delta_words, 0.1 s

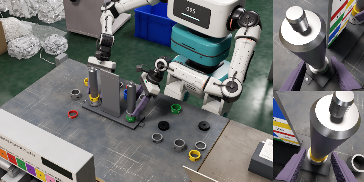R -189 1120 1416, -21 86 -46, -91 0 42, 62. L -5 1114 1298, -49 87 -13, -26 0 97, 62. Base. Camera 1187, 0 62 79, 100 -1 0

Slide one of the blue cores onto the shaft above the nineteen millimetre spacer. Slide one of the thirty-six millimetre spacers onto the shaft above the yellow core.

R right 7 up 7 away 32 tipnear 1 cw 1 L right 28 up 4 away 20 tipaway 0
